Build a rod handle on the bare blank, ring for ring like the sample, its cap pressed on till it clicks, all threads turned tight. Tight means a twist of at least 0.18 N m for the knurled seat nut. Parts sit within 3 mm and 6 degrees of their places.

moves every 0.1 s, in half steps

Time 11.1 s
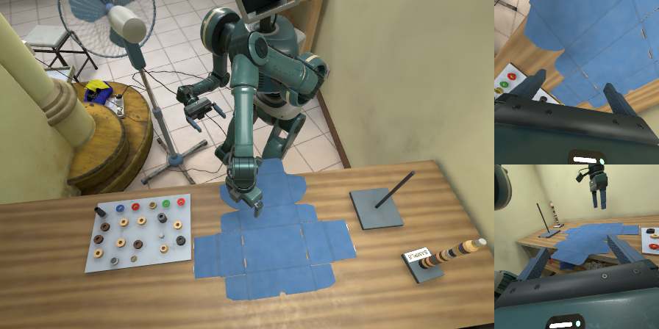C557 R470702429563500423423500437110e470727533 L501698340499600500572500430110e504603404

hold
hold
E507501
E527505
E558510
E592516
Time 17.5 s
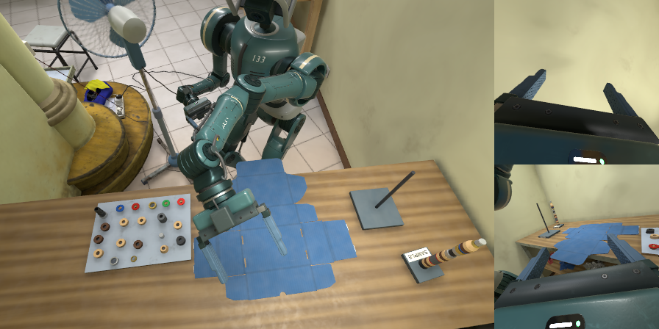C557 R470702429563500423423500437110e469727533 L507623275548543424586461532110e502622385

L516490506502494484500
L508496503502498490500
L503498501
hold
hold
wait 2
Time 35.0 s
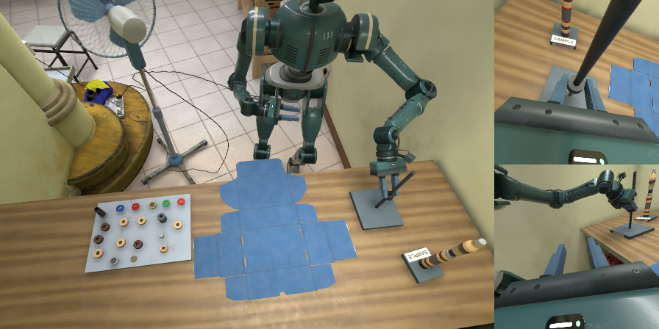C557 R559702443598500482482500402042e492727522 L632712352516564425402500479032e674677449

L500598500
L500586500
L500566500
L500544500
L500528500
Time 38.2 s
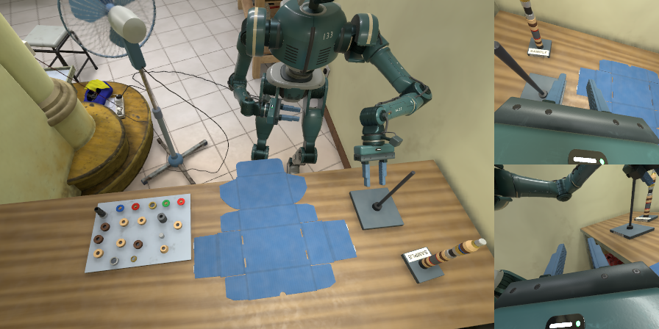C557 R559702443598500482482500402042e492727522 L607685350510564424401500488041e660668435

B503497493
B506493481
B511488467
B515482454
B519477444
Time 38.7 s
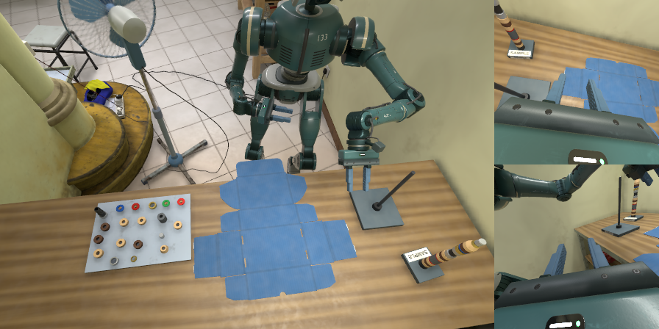C557 R548702440596500473473500404042e488727525 L587685343503564423400500496041e648668424

B522474435
B524472428
B524470423
B524469423
B524470424
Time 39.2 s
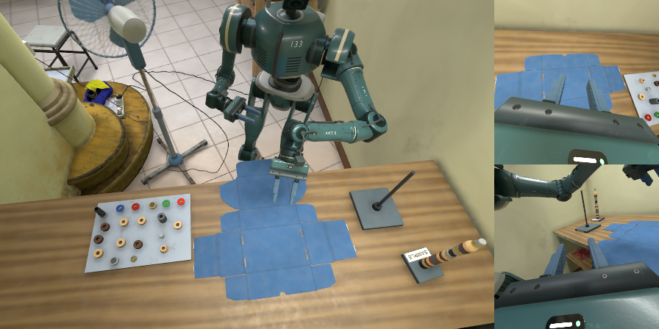C557 R511702437586500449449500414042e476727535 L524685334483564425403500523041e603668396

L500498500 B523472428
B521474434
B519477443
B515482454
L502500500 B511487466
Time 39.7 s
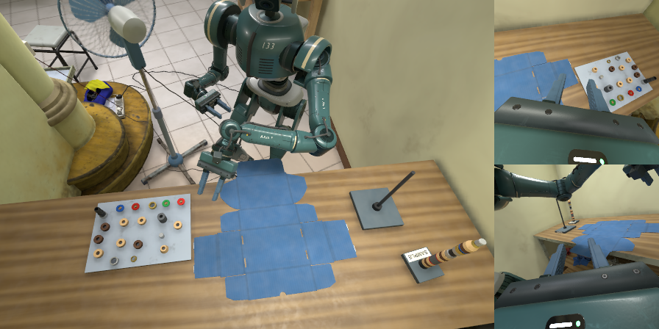C557 R480702443572500431431500428042e468727546 L469685340467564431410501544041e560668382

B507493480
hold
hold
hold
hold
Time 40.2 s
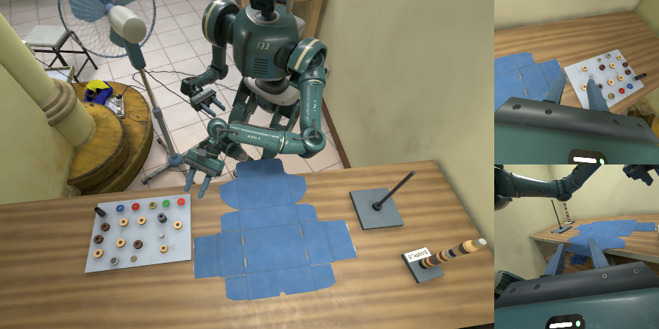C557 R476702445570500428428500430042e467727548 L461685341464564432412500547041e554668380

hold
hold
hold
L493514498
L484532495500502500500
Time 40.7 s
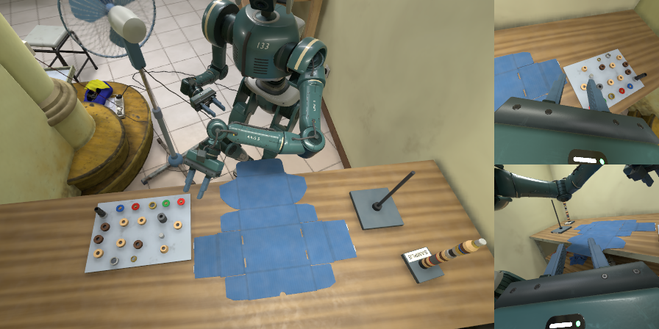C557 R476702445570500428428500430042e467727548 L461686341464564432412500547041e554669380

L470554491500504500500
L460572488500508500500
L453588486500510500500
L451594484500514500500
L449598485500516500500
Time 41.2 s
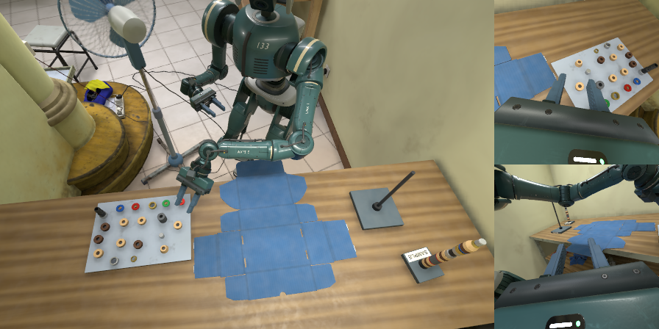C557 R476702445570500428428500430042e467727548 L449708337458564436416500555041e547676383

L451596486500516500500
L458592486501516502500
L464584486501514502500
L475564489500510500500
L485542492
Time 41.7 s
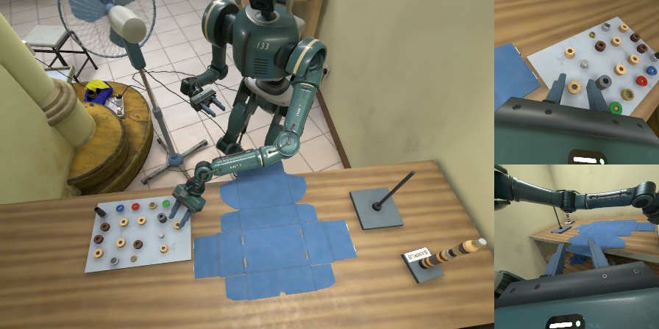C557 R476702445570500428428500430042e467727548 L440728334451564441423500564041e538683389

L494520496
hold
hold
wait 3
L502500499
hold
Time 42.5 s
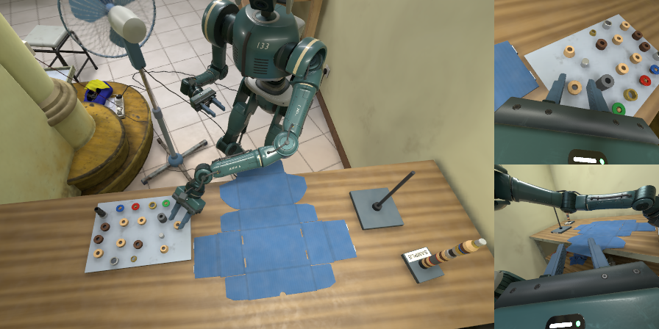C557 R476702445570500428428500430042e467727548 L439730334451564441423500564041e537684389

L502500499
hold
hold
L498514501
L496528501
L496532501
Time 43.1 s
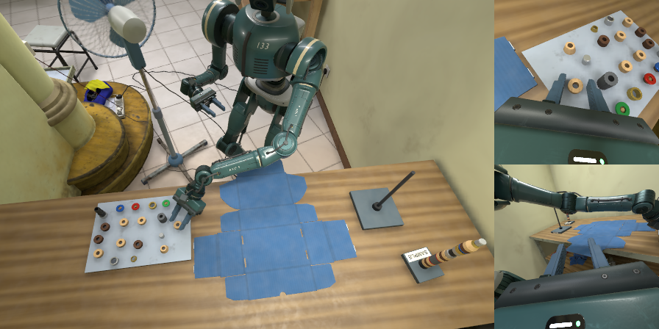C557 R476702445570500428428500430042e467727548 L439734334451564441423500564041e536685390

L497522499
L500512500
hold
hold
L500500500500500500482
hold
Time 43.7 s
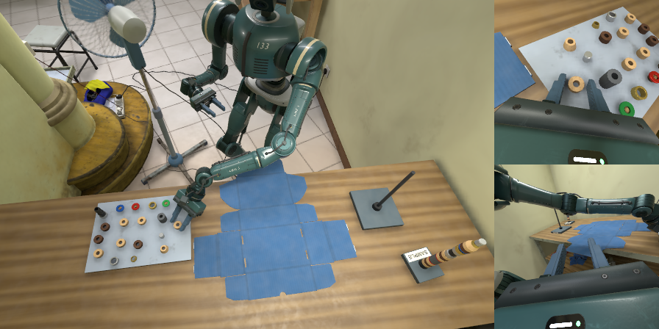C557 R476702445570500428428500430042e467727548 L439736334451564441423500564041e535686391

hold
hold
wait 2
L500498500500500500492
L500486500
L502468499
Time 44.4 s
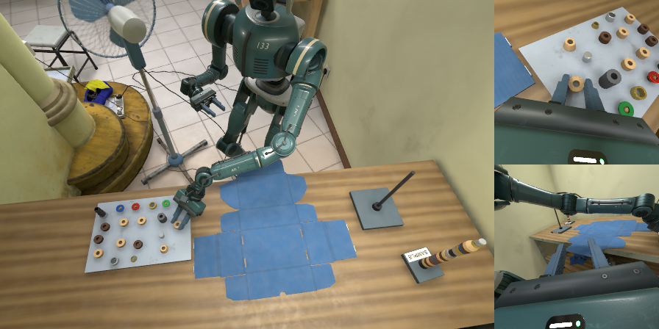C557 R476702445570500428428500430042e467727548 L439735334451564441423500564029e536686391

L504442499
L506420498502500499500
L512406498505498496500
L518400498506496494500
L524398496506496494500
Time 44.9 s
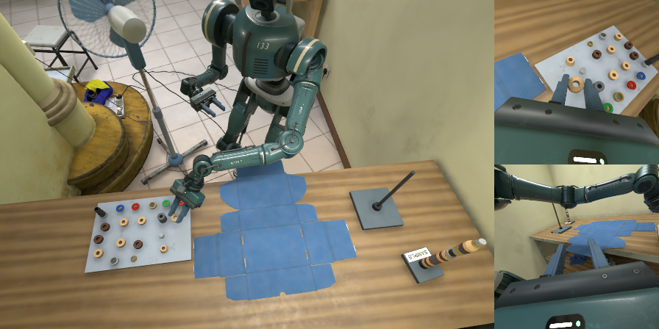C557 R476702445570500428428500430042e467727548 L442715334453567442422500563029e540677386

L530398495505496496500
L534398493502494499500
L537400492500494500500
L539402492496494501500
L541402491495496504500
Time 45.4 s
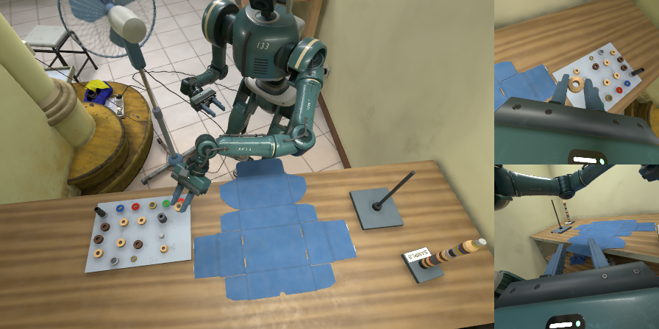C557 R476702445570500428428500430042e467727548 L451688332456568441420500559029e546666381

L541410491494496506500
L537420492
L528440495496498501500
L518462496
L508482498
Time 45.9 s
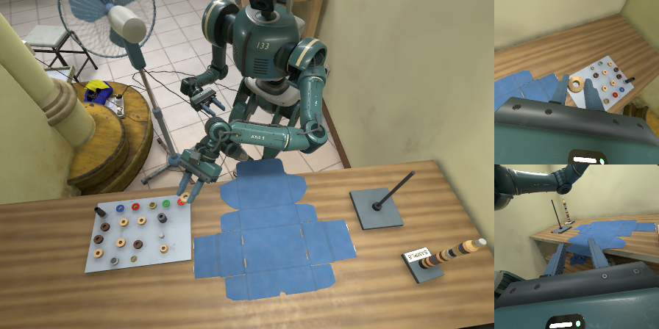C557 R476702445570500428428500430042e467727548 L459670330456564437418500558029e553659379

L504494499
hold
hold
B500500501
B497503507
B493507519
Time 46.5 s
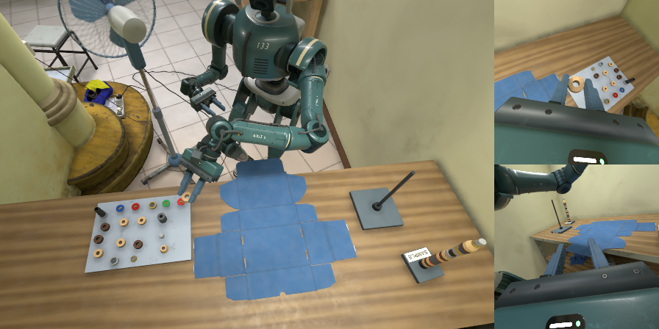C557 R476702444570500429429500430042e467727548 L461669330456564437418500557029e554659379

B488513533
B483517546
B479521557
B475524566
B473527572
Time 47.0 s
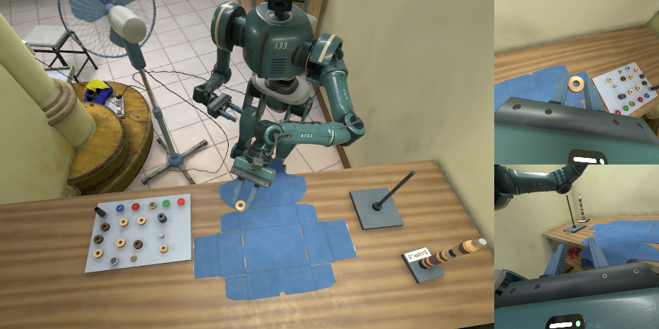C557 R500702438582500442442500418042e473727539 L505669323468564430409500542029e588659388

B471528575
B471527577
B471527576
B473525571
B476523565
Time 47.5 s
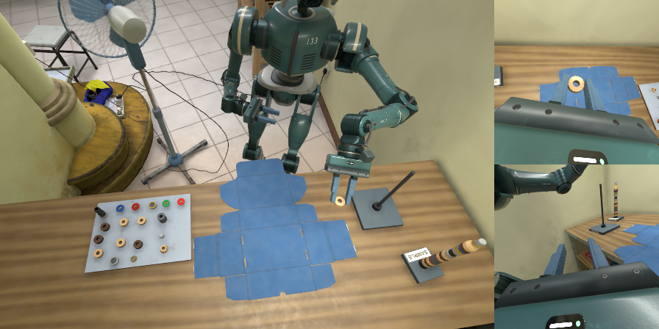C557 R539702438594500467467500406042e485727527 L575669328488564424401500516029e638659413

L498500500 B480520556
B484517545
B489512531
B494506517
hold
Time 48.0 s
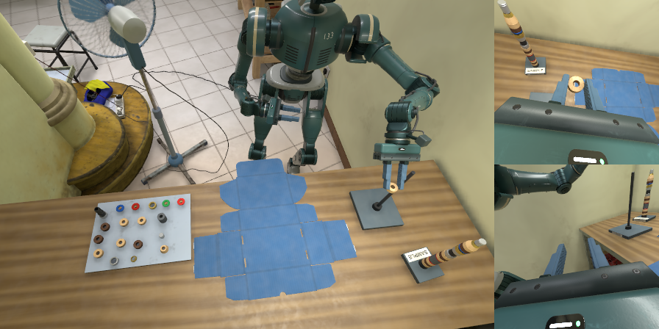C557 R560702442598500481481500402042e493727522 L611669339499564423400500501029e660659432

hold
hold
hold
hold
hold
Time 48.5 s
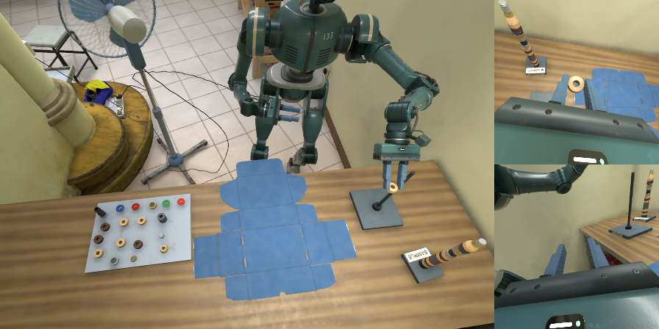C557 R559702442598500481481500402042e493727522 L611669339499564423400500501029e660659432

L512494510
L527486523500496500500
L548476542500490500500
L564470553500484500500
L577474557500478500500
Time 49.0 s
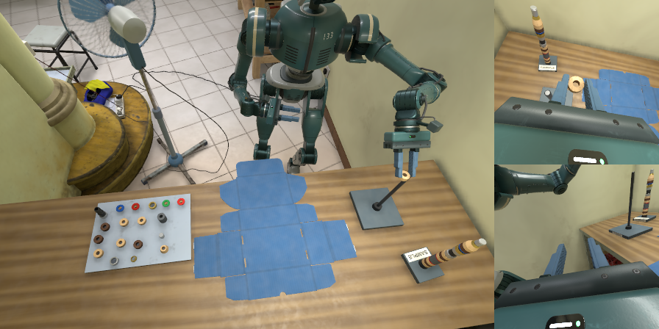C557 R559702442598500481481500402042e493727522 L622664348506564423400500493029e668658437

L577484550502476501500
L558506528502480501500
L534520506502488501500
L512520495500494500500
hold
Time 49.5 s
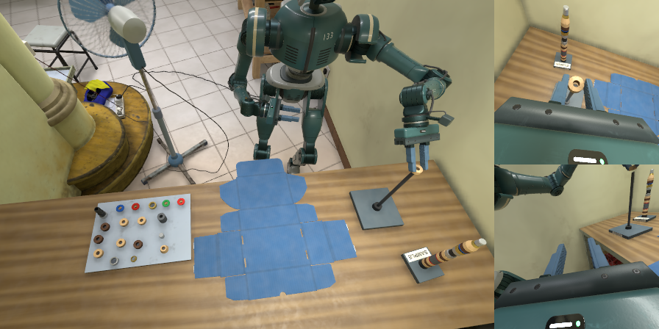C557 R559702442598500481481500402042e493727522 L632666352515564425402500480029e674658442

hold
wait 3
L498500499
hold
L498500499
hold
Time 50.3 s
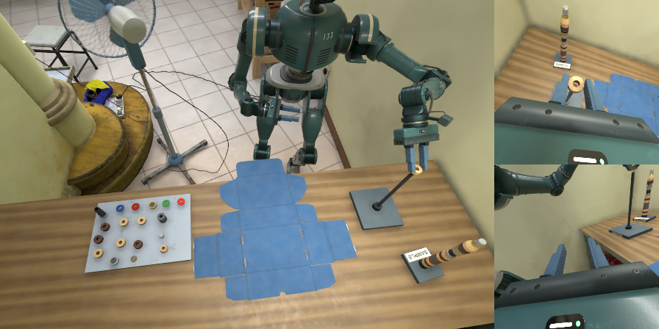C557 R559702442598500481481500402042e493727522 L632666352515564425402500480029e674658442

hold
L500502500
L500506500
L500512500
L500520500
L500532500
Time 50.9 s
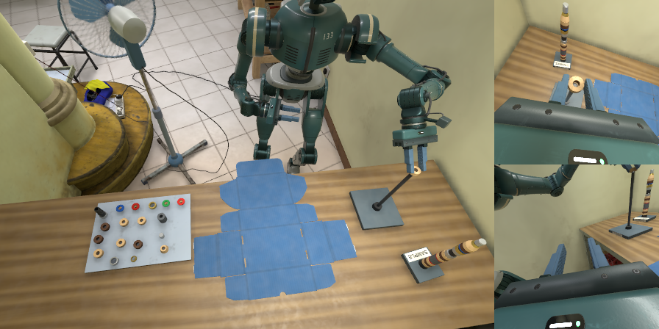C557 R559702442598500481481500402042e493727522 L632668352515564425402500480029e674659442

L500546500
L500572500
L500590500
L498606499
L500610500
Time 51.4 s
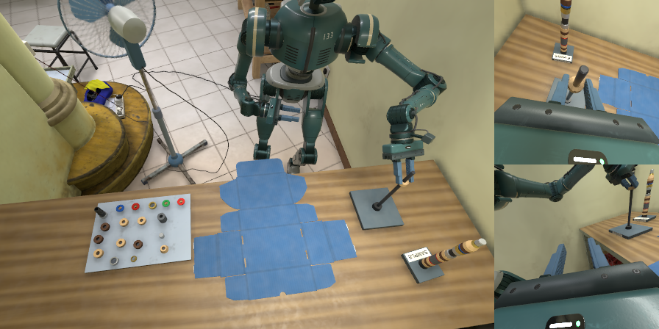C557 R559702442598500481481500402042e493727522 L632684352515564425402500480029e676667445

L498612499
L500612500
L500612500
L498610499
L498596501
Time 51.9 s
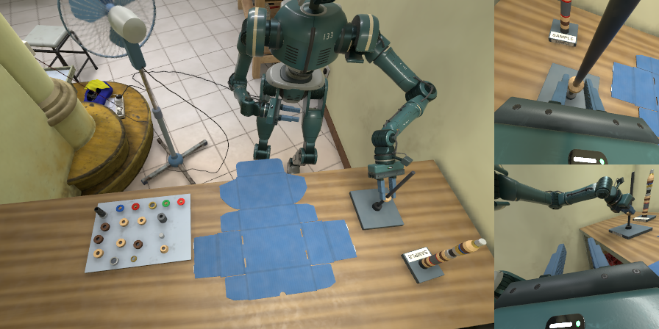C557 R559702442598500481481500402042e493727522 L632714352515564425402500480029e675678448

L499582502
L499556502
L499534502
L498516501
hold
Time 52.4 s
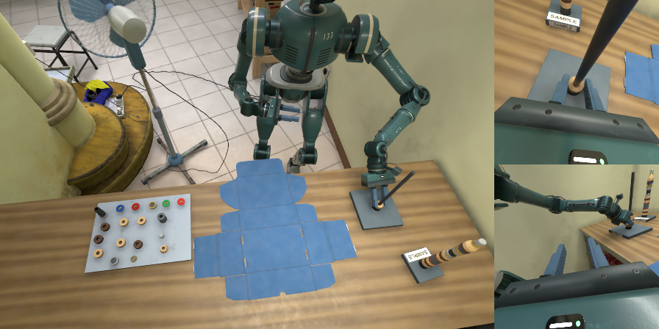C557 R559702442598500481481500402042e493727522 L632730352515564425402500480029e673683449

hold
L500500500500500500500
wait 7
L500500500500500500510
hold
hold
hold
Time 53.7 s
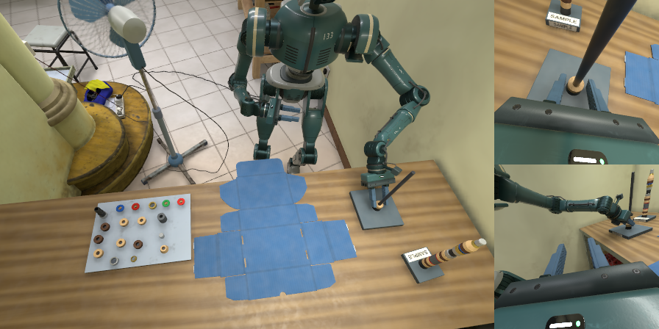C557 R559702442598500481481500402042e493727522 L632730352515564424402500480039e673683449

L499498502
L496494513502500501500
L492486527
L483468537498502499500
L472450537492506498503
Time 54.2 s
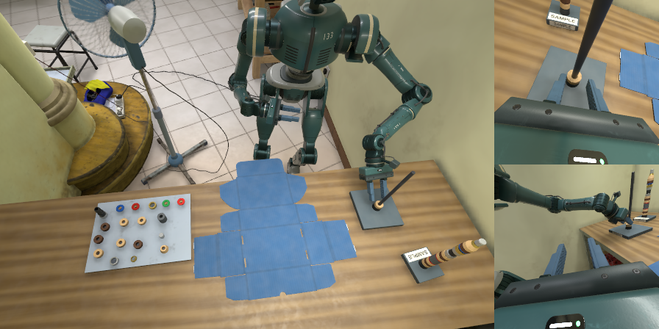C557 R559702442598500481481500402042e493727522 L629725358515563424402500481039e675682451

L460430523490508499500
L452416508492510500500
L446410498498510499500
L445412496502510501500
L443414495506508500500
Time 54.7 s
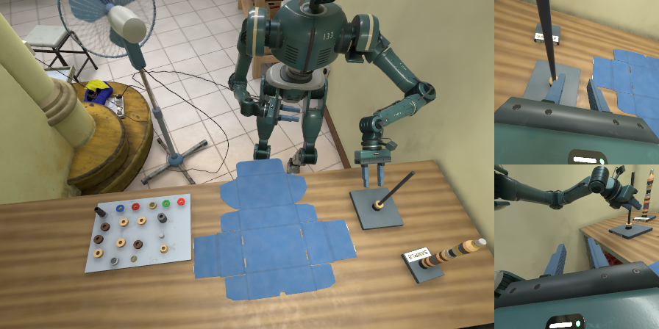C557 R559702442598500481481500402042e493727522 L616703360508561421401500490042e674677447

L447416495508508500500
L452422494506506500500
L459434496504504501500
L468450496
L480468496502500501500
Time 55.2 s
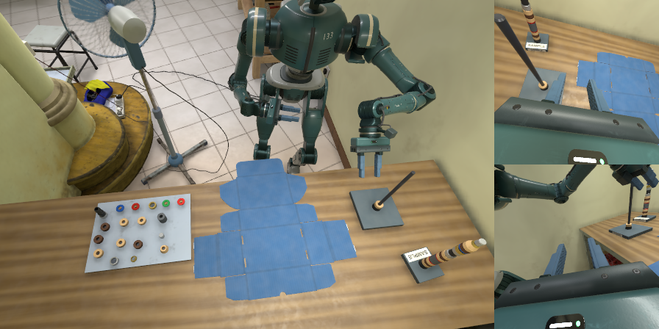C557 R559702442598500481481500402042e493727522 L605686359505564423400500494042e666670438

L490486497
hold
hold
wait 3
L502500501
hold
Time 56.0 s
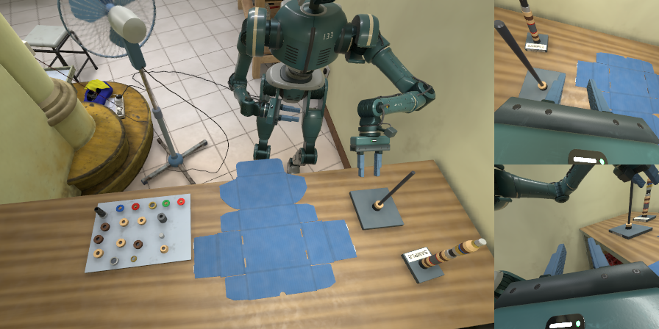C557 R559702442598500481481500402042e493727522 L605685359505564424400500493042e665669437

L502500501
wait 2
B501500499
B504497493
B511493482
B519488470
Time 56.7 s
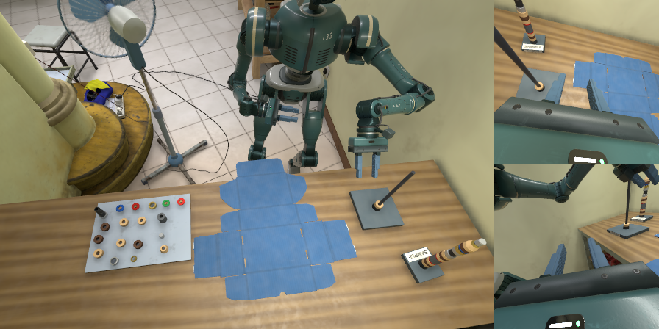C557 R556702441598500478478500402042e492727522 L600685356503564423400500496042e662669433

B527483458
B533478448
B539474439
B543471431
B546469426
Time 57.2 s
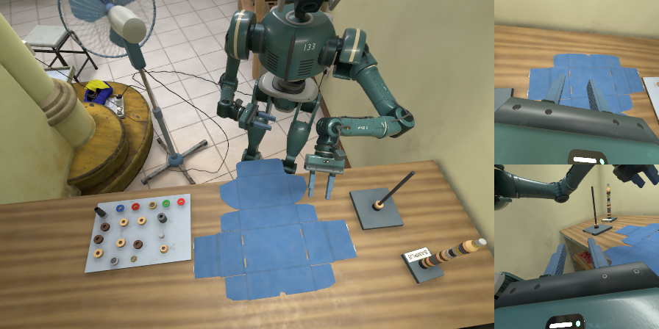C557 R527702428591500460460500409042e480727520 L553685337488564424401500516042e629669400

B548467422
B549466420
B549466420
B547467423
B545469427
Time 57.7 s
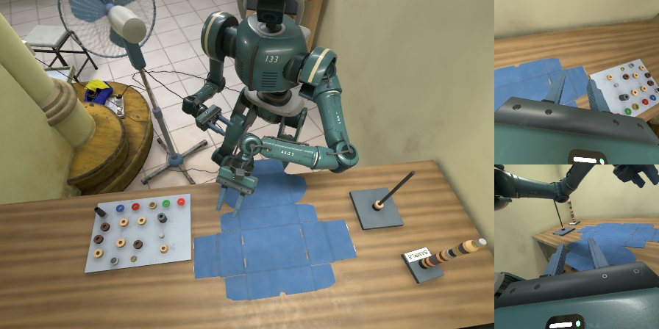C557 R482702420576500435435500424042e463727523 L481685326467564431410500543042e571669364

B542472432
B537475441
B531479450
B524484461
B517489472
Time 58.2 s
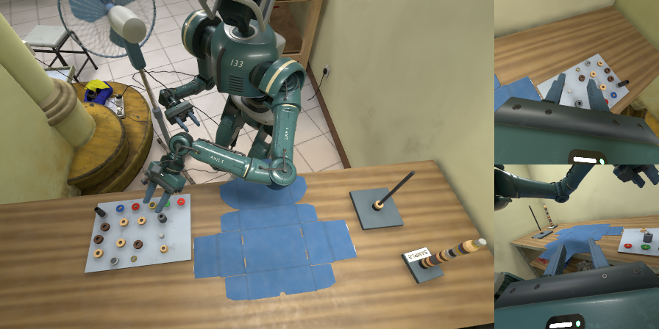C557 R449702424561500421421500439042e451727528 L428685331454564439420500561042e525669350

B510494484
hold
hold
hold
hold
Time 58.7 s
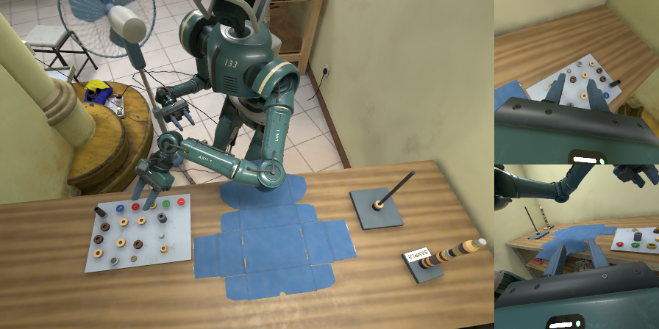C557 R445702425559500419419500441042e450727528 L422685332452564440422500563042e519669349

hold
L495514494
L489532487
L479556479500502500500
L471572472500504500500
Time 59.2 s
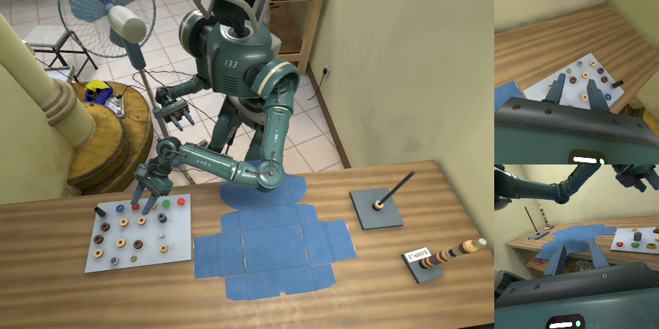C557 R445702425559500419419500441042e450727528 L420691330452564441422500563042e518672350

L466588466500504500500
L465594464500506500500
L465596464500508500500
L466596466500508500500
L466594467498506501500
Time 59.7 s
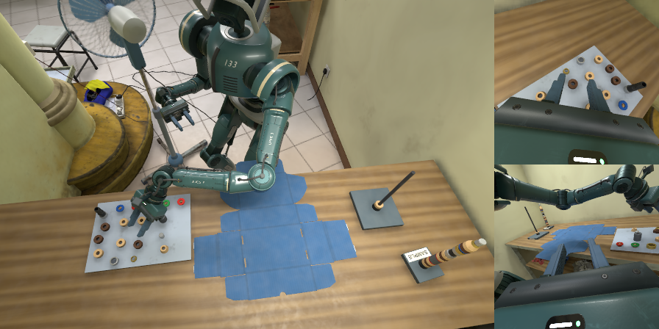C557 R445702425559500419419500441042e450727528 L410715321449565444426500567042e513680354

L471584472499506503500
L480564481
L488542490500502500500
L494520496
L499506498
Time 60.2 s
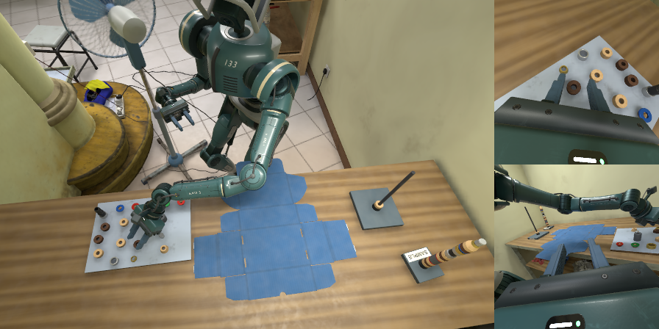C557 R445702425559500419419500441042e450727528 L406730316447565445428500569042e508685357

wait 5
L500498500
hold
hold
hold
L501514497
L501528497
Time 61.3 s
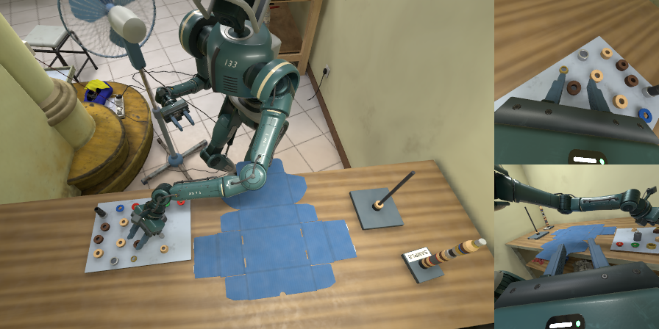C557 R445702425559500419419500441042e450727528 L406731316447564445428500569042e508685357

L500532500
L499524503
L501514502
hold
hold
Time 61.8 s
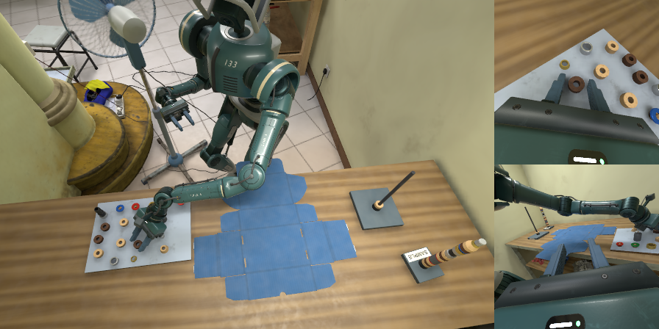C557 R445702425559500419419500441042e450727528 L406736316447564445428500569042e508687359

L500500500500500500481
hold
hold
hold
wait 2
L500496500500500500492
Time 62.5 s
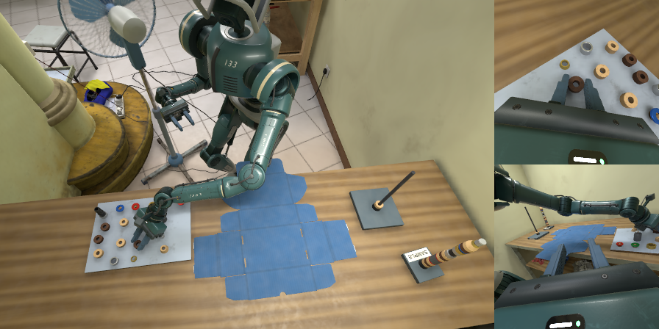C557 R445702425559500419419500441042e450727528 L406736316447564445428500569029e508687359

L500482500
L499464498
L500436500
L503414501502500499500
L504396500503500496500
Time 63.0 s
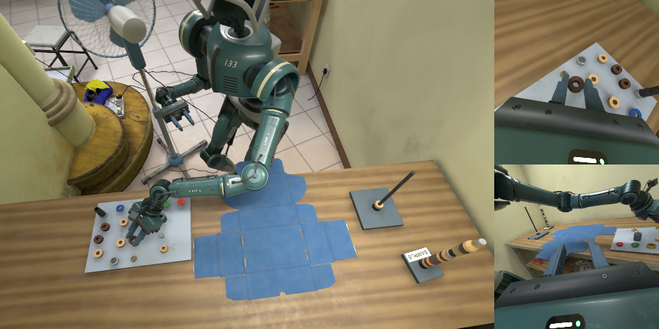C557 R445702425559500419419500441042e450727528 L406721316447565445428500569029e509682356

L504392500505498496500
L509390500506498495500
L512390503508498494500
L517390503507496492500
L521392503505494493500
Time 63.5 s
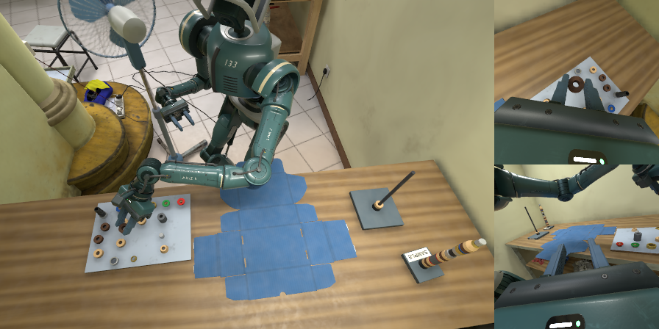C557 R445702425559500419419500441042e450727528 L410692316452571448426500567029e509669351

L527392505503494496500
L534394506498494501500
L540402505493494508500
L542412504487494511500
L536436505490496507500
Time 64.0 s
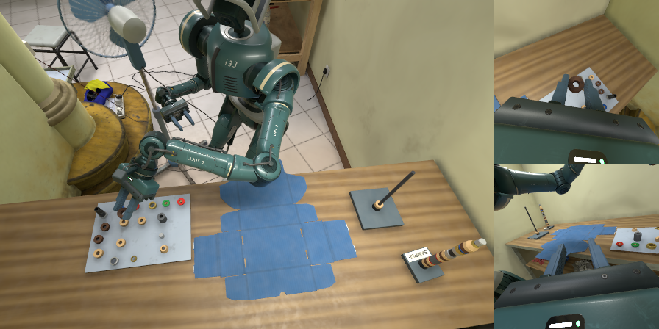C557 R445702425559500419419500441042e450727528 L419666318452565442423500564029e514659348

L526460503495498504500
L513482500
hold
L500500500
hold
B499500501
B496502506
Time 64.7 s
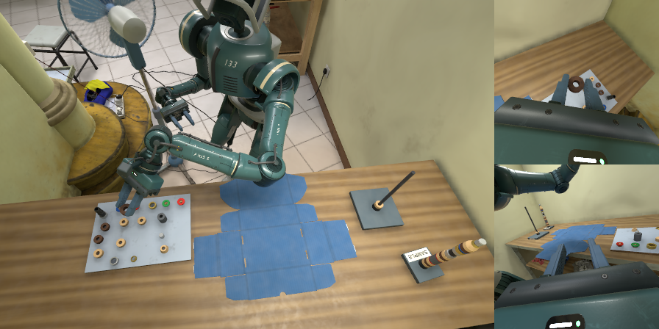C557 R445702425559500419419500441042e450727528 L422663318452564441422500563029e517657348

B489506516
B481511529
B473515541
B466518551
B459520560
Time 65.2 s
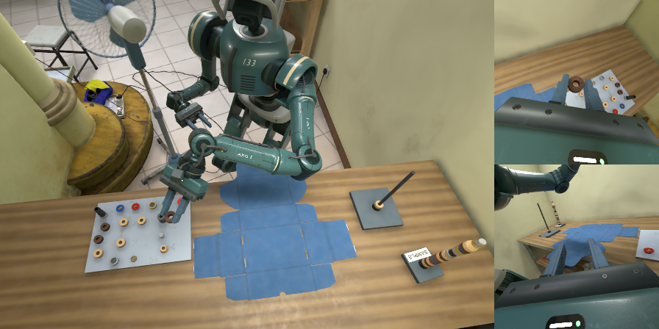C557 R466702421570500428428500430042e456727525 L458663313460565435414500552029e544657354

B454522567
B450524574
B448526577
B447526579
B446526579
